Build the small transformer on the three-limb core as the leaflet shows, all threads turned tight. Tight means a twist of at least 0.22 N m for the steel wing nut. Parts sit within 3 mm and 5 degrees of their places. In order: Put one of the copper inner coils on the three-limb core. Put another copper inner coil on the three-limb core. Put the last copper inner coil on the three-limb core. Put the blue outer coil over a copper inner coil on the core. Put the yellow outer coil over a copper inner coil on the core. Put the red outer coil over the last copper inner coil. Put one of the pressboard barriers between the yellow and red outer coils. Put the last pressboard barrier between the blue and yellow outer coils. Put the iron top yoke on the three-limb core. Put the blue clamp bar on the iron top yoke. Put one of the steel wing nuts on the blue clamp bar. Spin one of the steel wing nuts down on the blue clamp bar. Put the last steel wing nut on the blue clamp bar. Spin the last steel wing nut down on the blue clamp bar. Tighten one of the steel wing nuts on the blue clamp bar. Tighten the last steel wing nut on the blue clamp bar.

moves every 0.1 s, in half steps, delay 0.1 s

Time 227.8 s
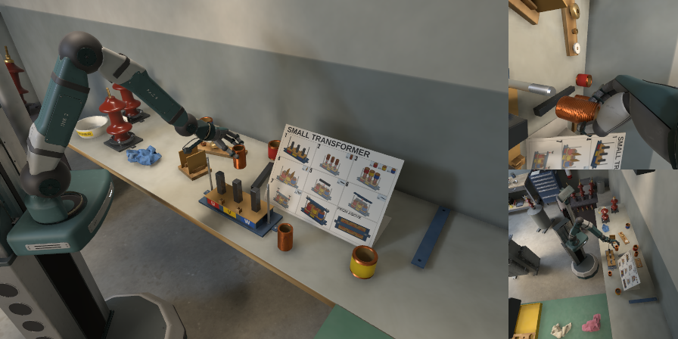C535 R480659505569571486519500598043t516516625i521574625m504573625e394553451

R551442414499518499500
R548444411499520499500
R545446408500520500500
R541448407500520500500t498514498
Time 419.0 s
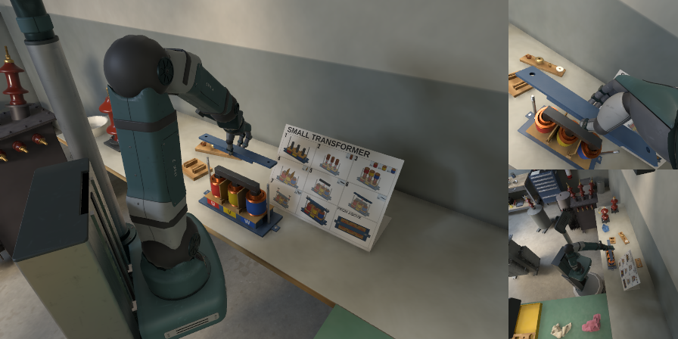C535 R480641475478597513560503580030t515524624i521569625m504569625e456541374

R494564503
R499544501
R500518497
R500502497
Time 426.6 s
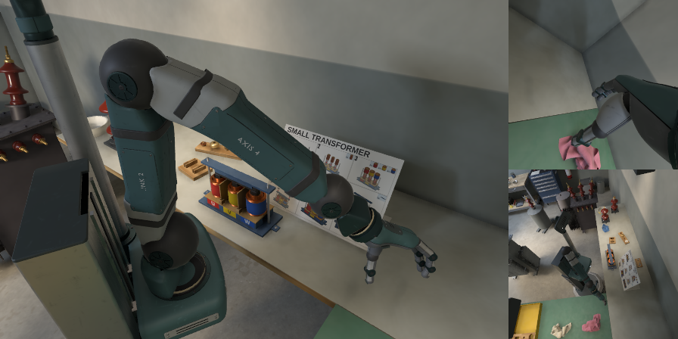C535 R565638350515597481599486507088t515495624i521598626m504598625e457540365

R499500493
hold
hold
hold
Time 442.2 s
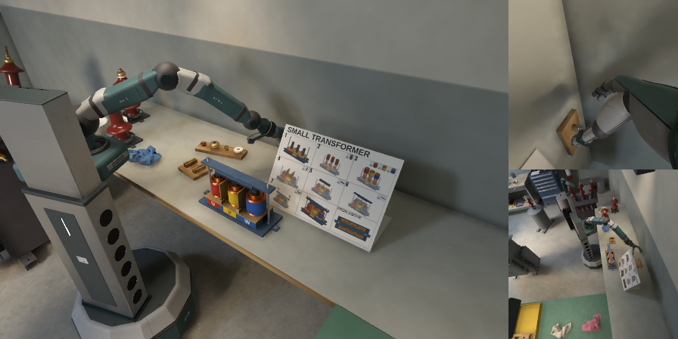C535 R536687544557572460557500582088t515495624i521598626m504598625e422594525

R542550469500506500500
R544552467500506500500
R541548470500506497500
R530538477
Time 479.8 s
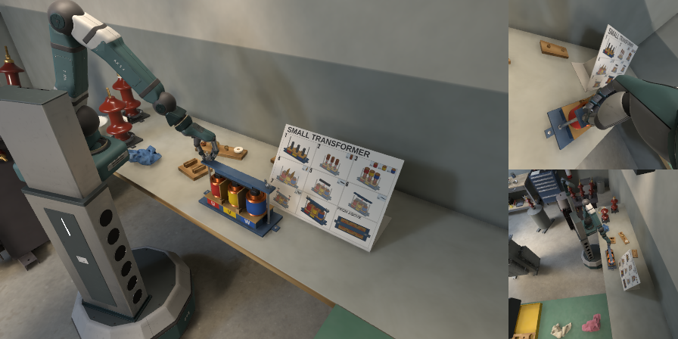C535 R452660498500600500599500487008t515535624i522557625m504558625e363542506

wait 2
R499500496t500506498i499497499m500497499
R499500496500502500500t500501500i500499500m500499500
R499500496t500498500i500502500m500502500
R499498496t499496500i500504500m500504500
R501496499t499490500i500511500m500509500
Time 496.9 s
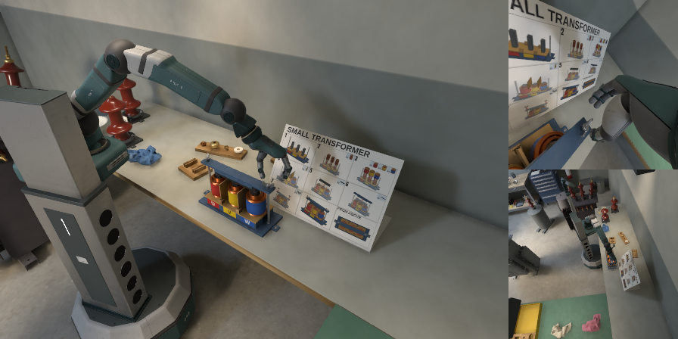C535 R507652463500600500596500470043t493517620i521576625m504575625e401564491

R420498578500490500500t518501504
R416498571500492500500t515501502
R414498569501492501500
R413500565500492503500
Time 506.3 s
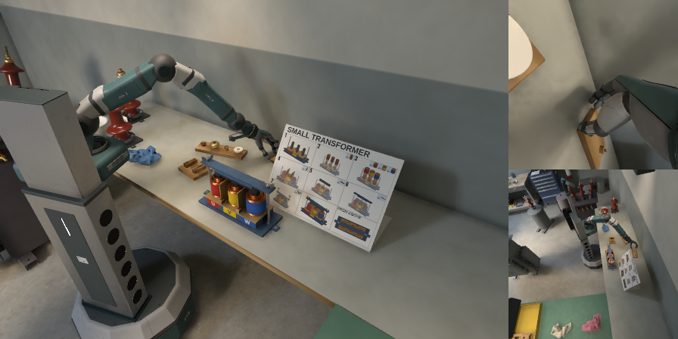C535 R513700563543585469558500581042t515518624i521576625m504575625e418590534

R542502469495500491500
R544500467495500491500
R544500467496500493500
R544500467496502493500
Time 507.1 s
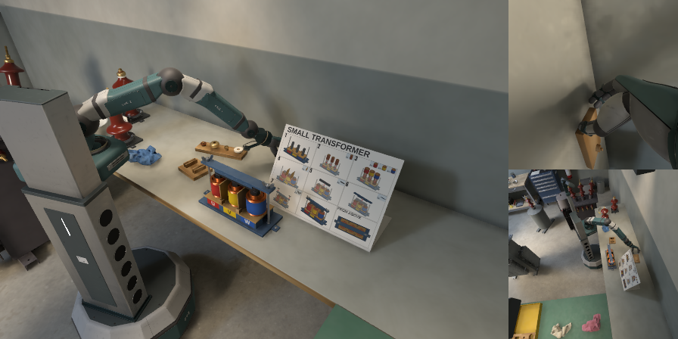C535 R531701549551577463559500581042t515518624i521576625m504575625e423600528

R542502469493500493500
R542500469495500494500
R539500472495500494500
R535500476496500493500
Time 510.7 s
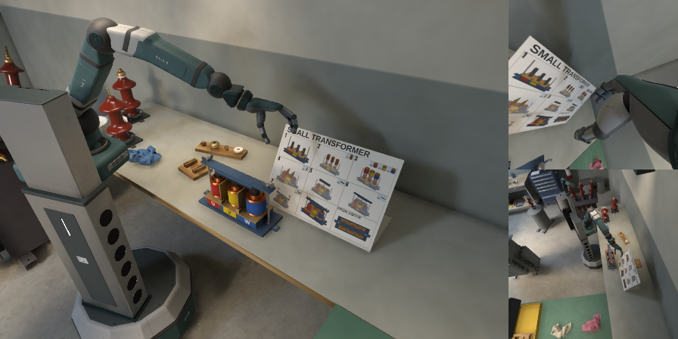C535 R514626470535588467594468513070t515504624i521589625m504589625e390554499

R434514403520532492500
R432528407520532492500
R436546414519530491500
R442562423516528491500
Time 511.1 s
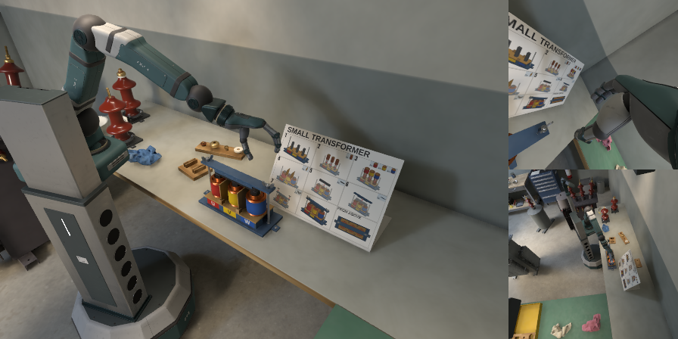C535 R501630451533590472591462486070t515504624i521589625m504589625e384551494

R448580433513524493500
R454590442511520495500
R456598450510518493500
R459600456510518493500
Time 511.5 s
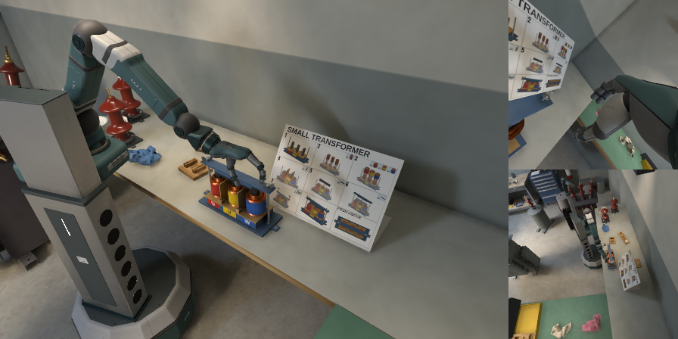C535 R490647438534591476585459467070t515504624i521589625m504589625e385553488

R459600459509516495500
R463596463507514493500
R467578471506512495500
R477554481504508496500
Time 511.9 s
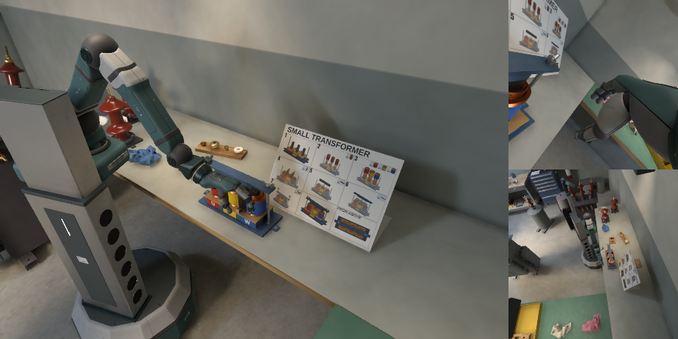C535 R482669430536591478578458454070t515504624i521589625m504589625e394562479

R488528490
hold
R499500499500500500500
hold
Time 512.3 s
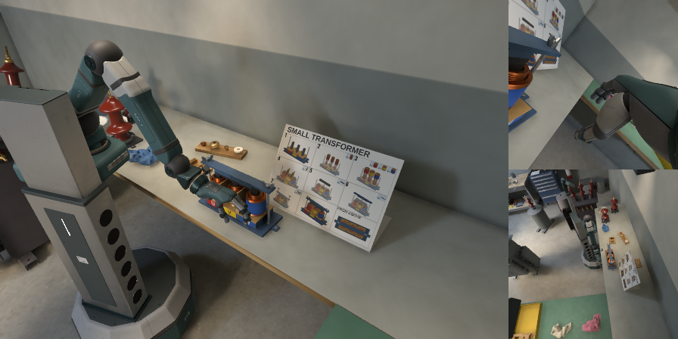C535 R480672429536591478577458453070t515504624i521589625m504589625e395564477

hold
hold
R504502499506504497500t500494500i500506500m500506500
R509504497513508493500t500488500i500512500m500513500
R514510498522512491500
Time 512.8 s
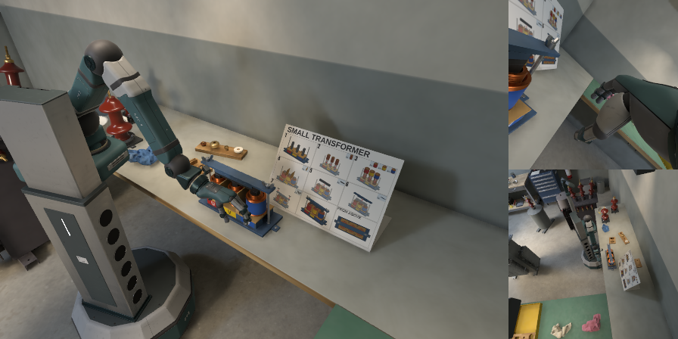C535 R481672429537591480576458450076t515501624i521592626m504592625e395564477

R520512498527516488500i500507500
R523514498532518487500
R523514498530518485500
R520514498530520485500
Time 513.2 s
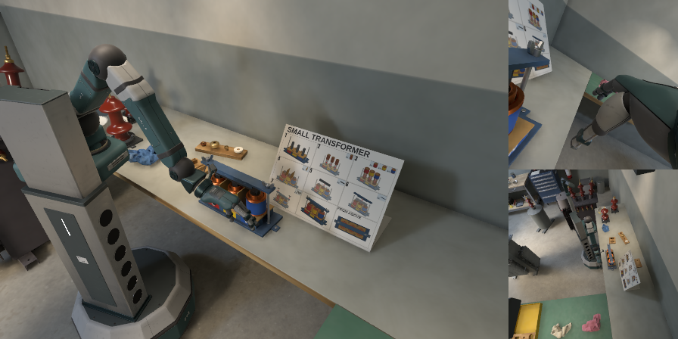C535 R486675429544590495564464432095t515492624i521602625m504602625e398568475

R520514498532520487500
R521514499532520487500
R523516498530520485500
R523516498530520485500
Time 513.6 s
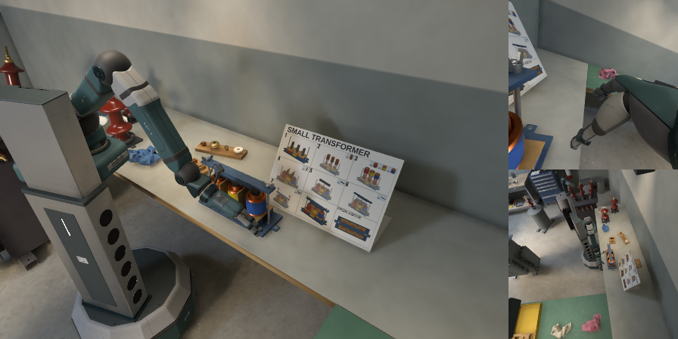C535 R490678429552585506552474419095t515492624i521602625m504602625e400571474

R521516499532520487500
R523516501532520487500
R524518505530520485500
R528520515527516488500
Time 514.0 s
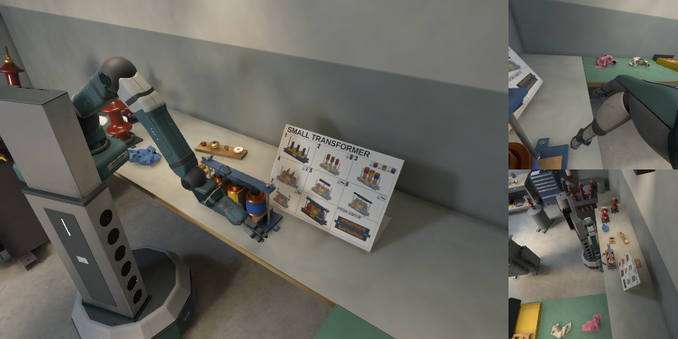C535 R495681430562577516537490408095t515492624i521602625m504602625e403575473

R529522525522510491500
R527516529511502495500
R522514529504498499500
R518510527501496499500
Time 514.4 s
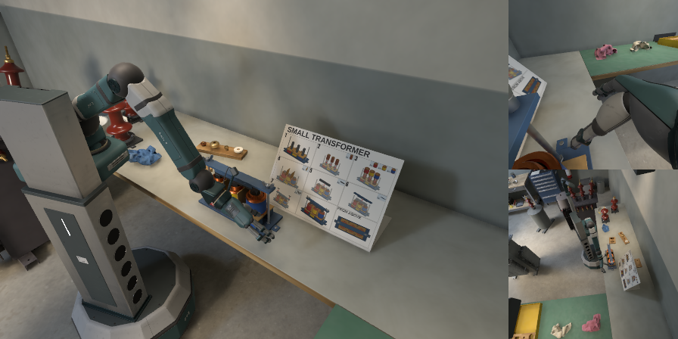C535 R502685435567571523532500405095t515492624i521602625m504602625e408580475

R516510526500496500500
R511506517500496500500
hold
hold
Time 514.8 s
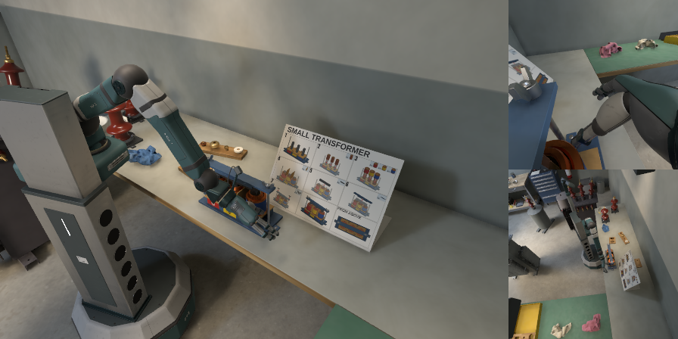C535 R504686439566571525535500406095t515492624i521602625m504602625e410581476

hold
R501500504
R504500507500498500500
R504498510
R503498509
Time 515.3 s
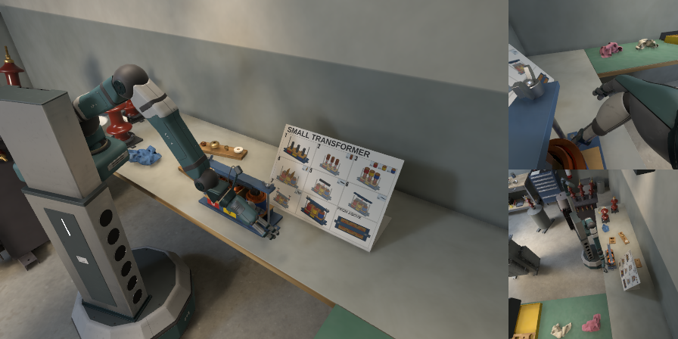C535 R504686440566571525535500406095t515492624i521602625m504602625e410581476

R498500507
R496500504
Rt500499500
hold
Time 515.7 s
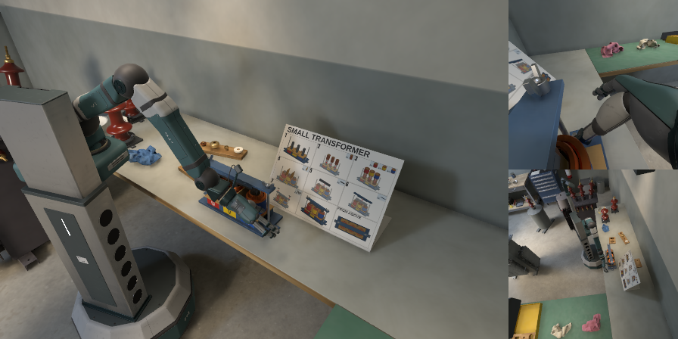C535 R504686441566571525536500407094t515493625i521602625m504602625e410581477

hold
R499500501t500497499
hold
hold
Rt499496499
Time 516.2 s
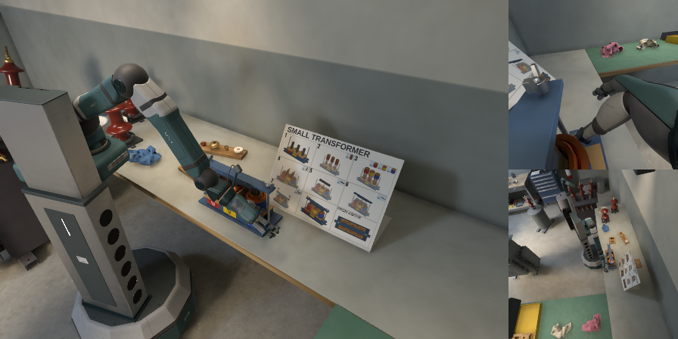C535 R504686441566571525535500406093t516494625i521602625m504602625e410580477

R499500501t499496499
R499500501t499496499
hold
hold
R499498490
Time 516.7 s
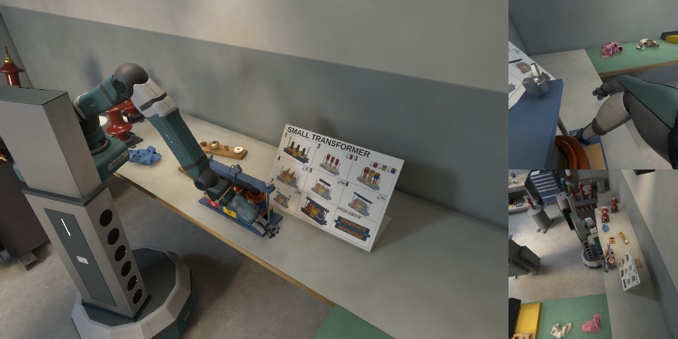C535 R504686441566571525535500406095t515492624i521602625m504602625e410580477

R495496477499502501500
R482486457497506500500t500499500
R465476445493506501500t500507501i500497500m500494500
R459472453484498507500t500511501i500490500m500488500
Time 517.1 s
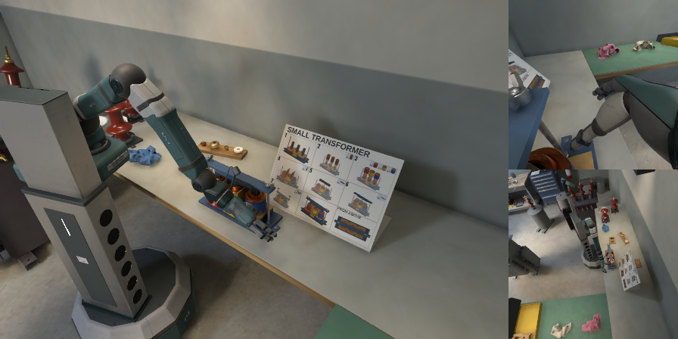C535 R501685435567571522533499406096t515489624i521602625m504602625e408580475

R463476472474490510500t500513501i500489500
R469480488471484513500i500492499m500495500
R475482494471482513500m500497500
R479484498471482513500t500499498i500501500m500499500
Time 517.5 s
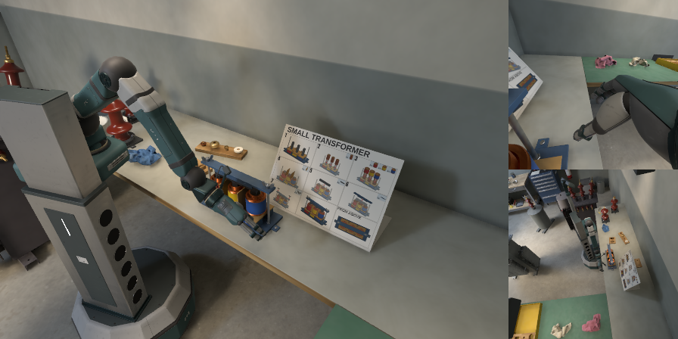C535 R494680429559579514541486410072t515504626i521590625m504591625e403575473

R480486502470480512500t500497500i500497501m500497500
R481486504470480512500t500501499i500499500m500499500
R480486502471482513500t500503500i500496500m500499500
R480486502471482513500t500509500i500494500m500498500
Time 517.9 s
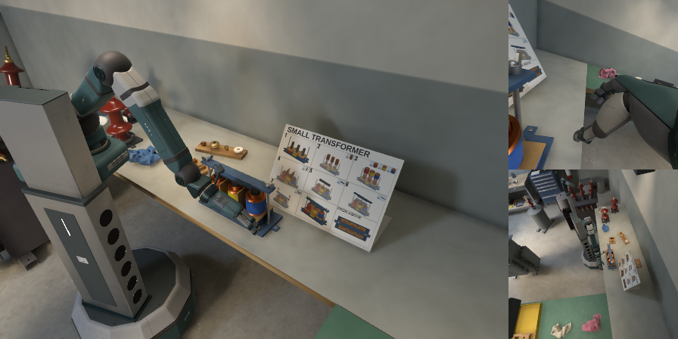C535 R489677429551586504554471421071t515503625i521588626m504589625e400571474

R480486502471482513500t500501500i500501500m500501500
R481486504471482513500t500499500m500501500
R480488502471482513500
R480488502471482513500
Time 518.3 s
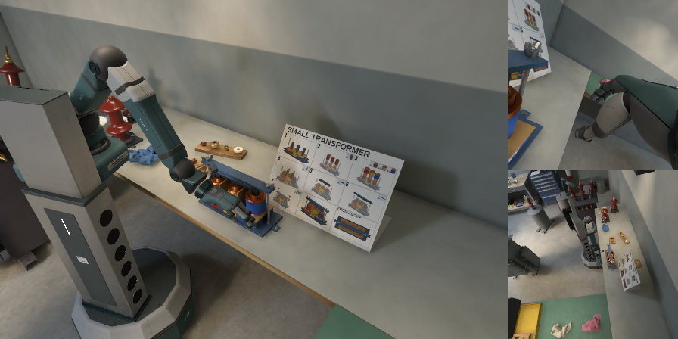C535 R485675429543590491567462436068t515506625i521588626m504589625e398567476

R481488504473484512500i500501500
R486488502478488509500
R489494502486492508500
R494498500493496504500
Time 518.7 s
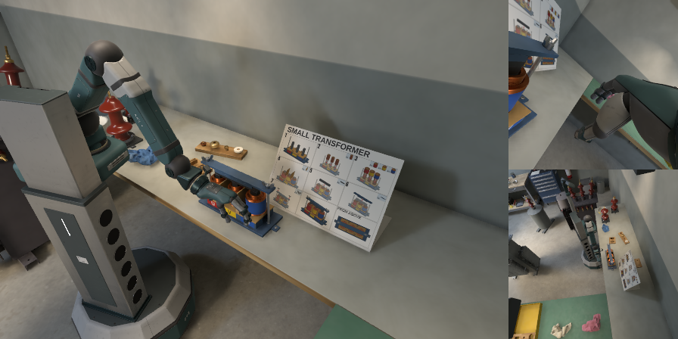C535 R481672429537591479576458450069t515505625i521589626m504589625e395564477

hold
hold
hold
hold
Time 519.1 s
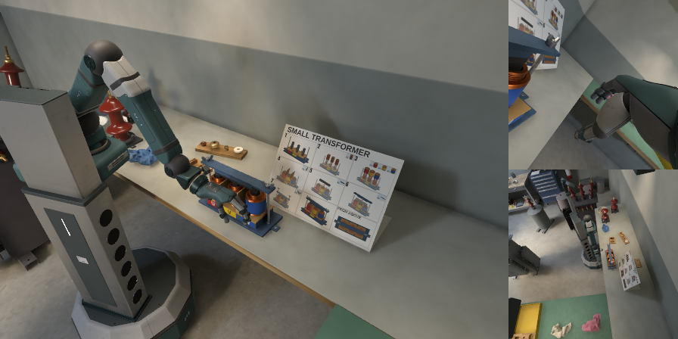C535 R480672429536591478577458452069t515505625i521589626m504589625e395564477

hold
hold
hold
hold
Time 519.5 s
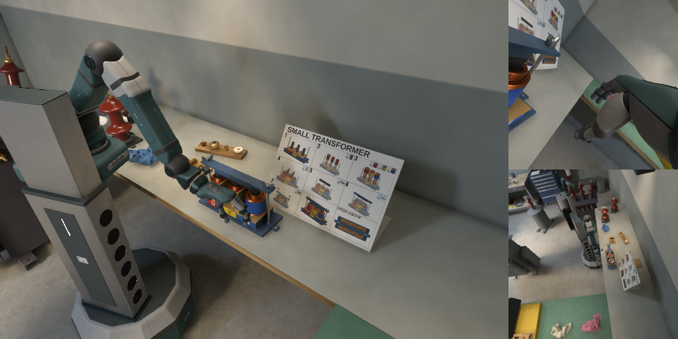C535 R480672429536591478577458452069t515505625i521589626m504589625e395564477

done
